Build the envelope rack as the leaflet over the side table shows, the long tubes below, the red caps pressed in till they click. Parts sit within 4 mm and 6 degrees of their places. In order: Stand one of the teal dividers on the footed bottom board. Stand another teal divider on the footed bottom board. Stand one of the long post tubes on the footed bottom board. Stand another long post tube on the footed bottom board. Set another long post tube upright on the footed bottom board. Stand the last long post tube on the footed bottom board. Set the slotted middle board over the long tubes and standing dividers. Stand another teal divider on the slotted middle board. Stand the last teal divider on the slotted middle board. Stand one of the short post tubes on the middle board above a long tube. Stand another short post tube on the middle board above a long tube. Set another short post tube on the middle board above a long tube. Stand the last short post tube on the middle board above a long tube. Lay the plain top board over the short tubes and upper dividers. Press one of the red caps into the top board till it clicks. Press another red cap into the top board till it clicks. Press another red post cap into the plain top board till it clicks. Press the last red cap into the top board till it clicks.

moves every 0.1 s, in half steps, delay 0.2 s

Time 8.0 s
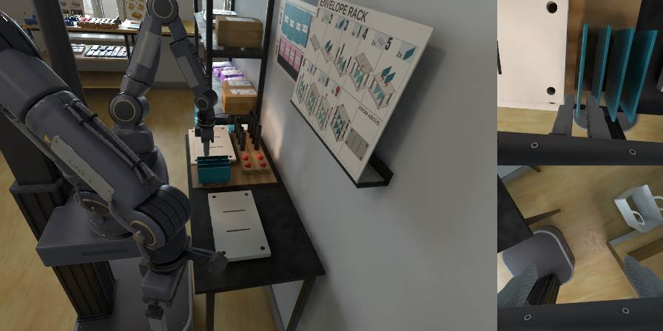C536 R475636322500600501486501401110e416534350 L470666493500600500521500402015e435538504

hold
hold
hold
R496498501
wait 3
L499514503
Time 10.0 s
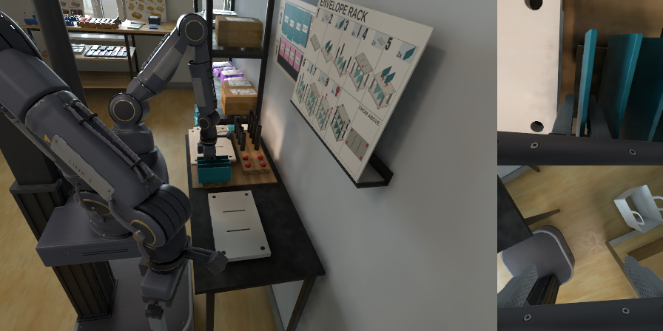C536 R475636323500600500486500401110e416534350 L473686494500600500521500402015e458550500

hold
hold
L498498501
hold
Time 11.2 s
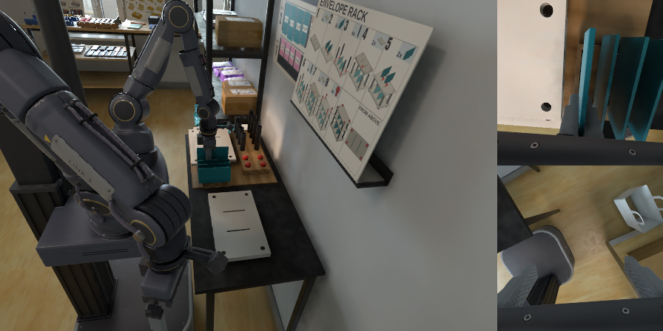C536 R475636323500600500486500401110e416534350 L473672494501600501521500402004e446543502

L500450500
L500470500
L498488501
hold
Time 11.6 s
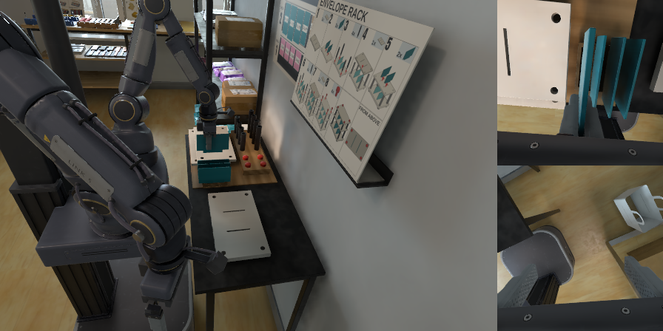C536 R475636323500600500486500401110e416534350 L473659494500600501521500402004e428536504

hold
L499480496
L501464491
L508464474
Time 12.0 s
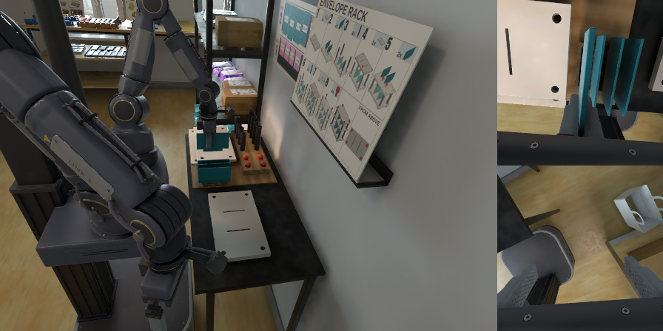C536 R475636323500600500486500401110e416534350 L473657494500600501521500402004e426536504

L515474455
L524486431
L531496412498500501500
L536502402
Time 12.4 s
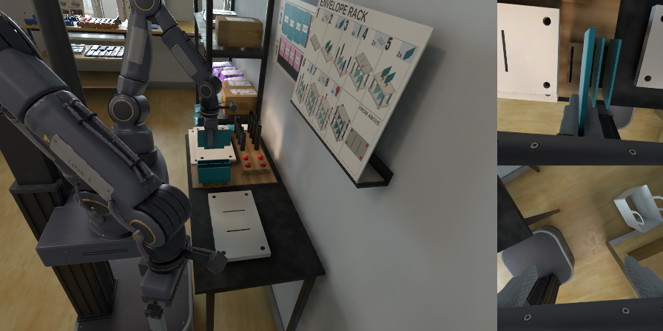C536 R475636323500600500486500401110e416534350 L476651484500600501521501402004e426535502

L535506400
L533510401e564514458
L533516399
L534520403
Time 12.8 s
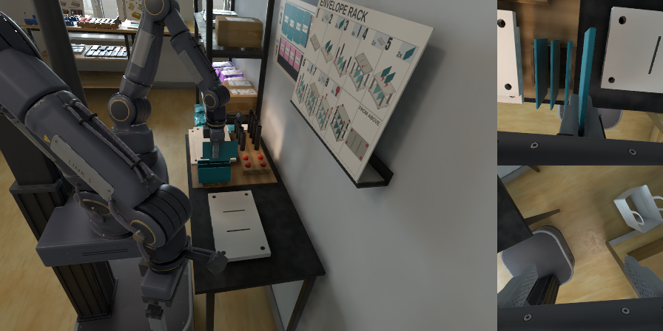C536 R475636322500600500486500401110e416534350 L484653463500600500521500402004e439537493

L534520403
L534520403
L533520401
L534520403
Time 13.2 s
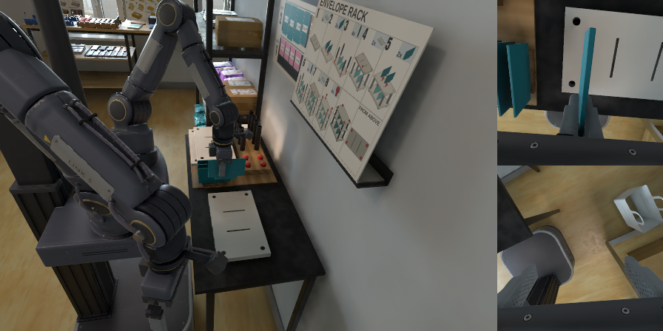C536 R475636322500600500486500401110e416534350 L491657442500600500521500402004e452542479

L534520403
L531522408
L531528412
L523540434
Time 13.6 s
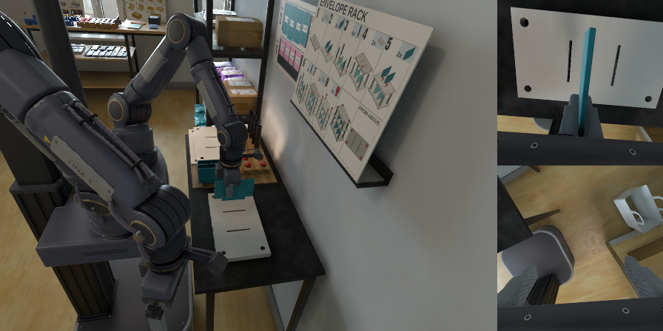C536 R475636322500600500486500401110e416534350 L498661423500600500521500402004e460547468

L514550458
L507546481
L501534496
L499516503
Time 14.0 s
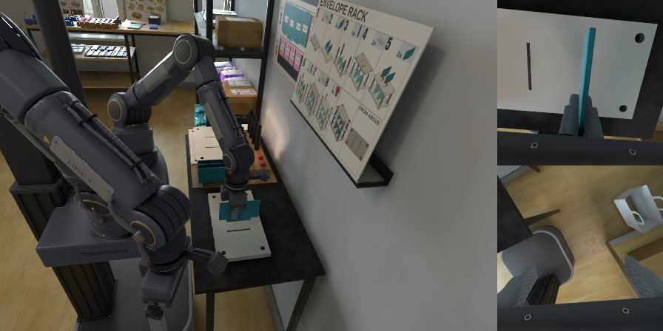C536 R475636322500600500486500401110e415534350 L502671410500600500521500402004e467557455

L497504503
hold
hold
L501514502
L501528502
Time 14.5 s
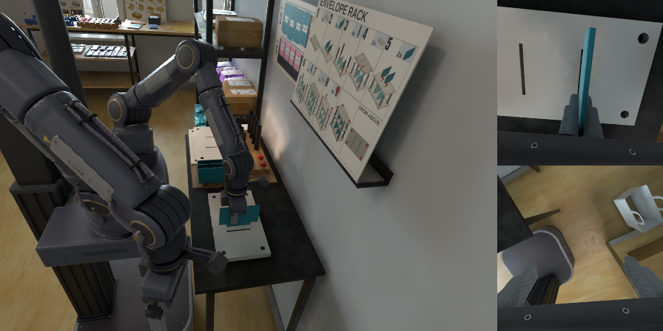C536 R475636322500600500486500401110e415534350 L502674410500600500521500402004e468559453

L501530502
L499524503
L499522503
L497520503
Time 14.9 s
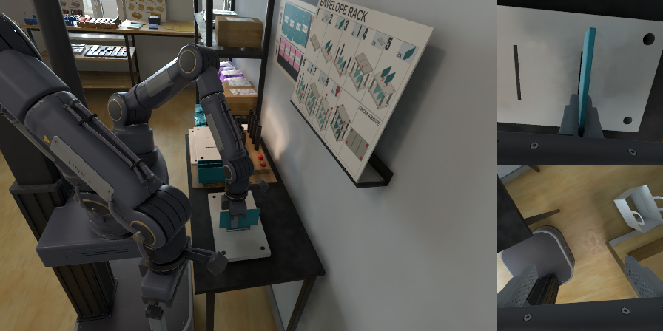C536 R475636322500600500486500401110e416534350 L503680410500600500521500402004e471563451

L496512501
hold
hold
L498500501500502500511
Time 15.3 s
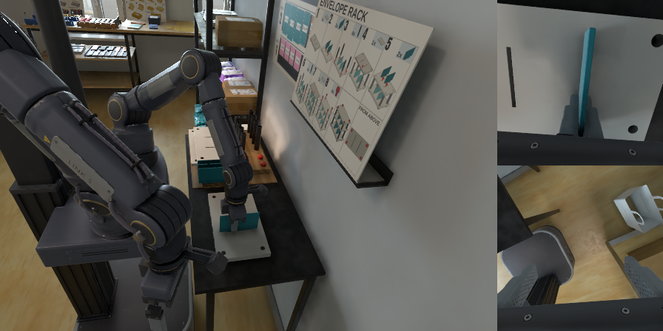C536 R475636322500600500486500401110e415534350 L503683410500600500521500402004e471565450

hold
L498498501500500500500
hold
hold
hold
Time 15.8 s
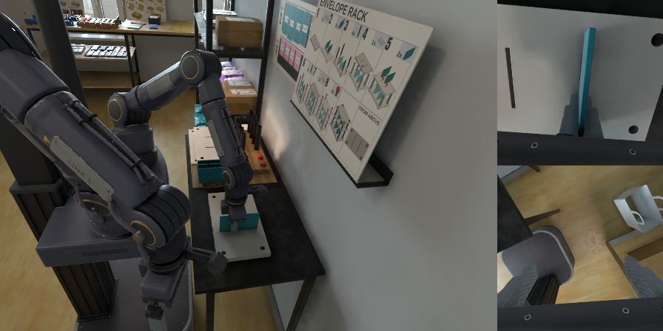C536 R475636322500600500486500401110e415534350 L503683410500600500520500402009e471565450

L498496501
L498480501
L498460501
L498432501e481466525
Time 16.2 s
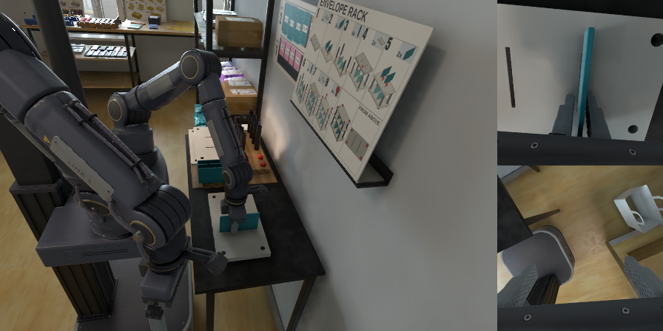C536 R475636322500600500486500401110e415534350 L503683410500600500520500402015e471564450

L497414503e474458531
L496416508e472458530
L494424513e471462528
L489450525e478470530
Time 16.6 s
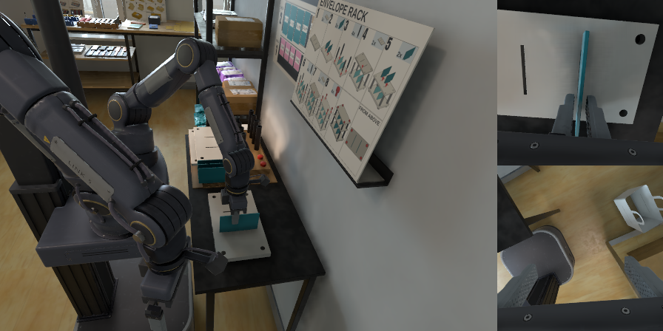C536 R475636322500600500486500401110e415534350 L503668410501600500520500402015e466555456

L481476540
L474492563
L468498582
L460500593
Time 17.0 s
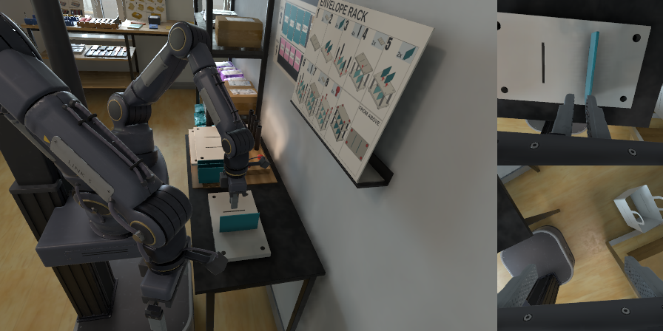C536 R475636322500600500486500401110e416534350 L501659415500600500520500402015e462550462

L457502600
L459502600
L459502600
L458502598
